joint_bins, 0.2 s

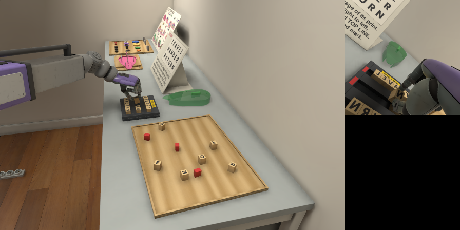R joints -40 79 203 -50 -61 80, 716 384 893, 21 -9 -97, 91 -36 23, 1, tips 15 32 122, 16 62 122, 7 33 72, -8 29 66, -17 31 58. Torso joints 696. Base. Camera 329 -473 1385, 47 70 -53, 83 -55 1

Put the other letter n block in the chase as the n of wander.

129 127 127 128 132 126 0 128 128 128 128 128 128 128 128 128 128 128 128 128 128 128 128 128 128 128
